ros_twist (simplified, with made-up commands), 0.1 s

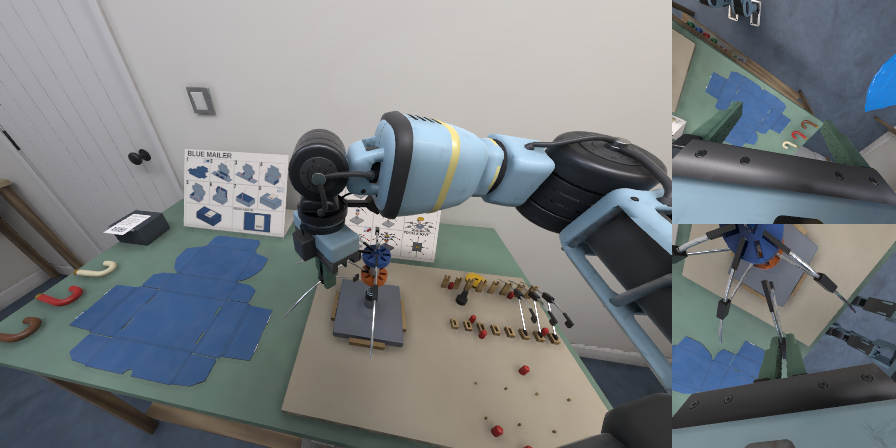R 450 -59 1048, 0 -2 -100, -92 -39 1, 8. L 371 466 1292, 0 0 -100, 0 100 0, 110. Base. Head -12 36. Camera 186 -18 1357, 79 -17 -59, -21 -98 0

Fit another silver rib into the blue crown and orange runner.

right_twist: {linear: {x: 0.042, y: -0.091, z: -0.011}, angular: {x: 0.00, y: 0.00, z: 0.00}}
right_gripper: {position: 0.000}
left_twist: {linear: {x: 0.000, y: 0.000, z: 0.000}, angular: {x: 0.00, y: 0.00, z: 0.00}}
left_gripper: {position: 0.110}
cmd_vel: {linear: {x: 0.000, y: 0.000}, angular: {z: 0.00}}
head: {pan: 0.00, tilt: 0.00}
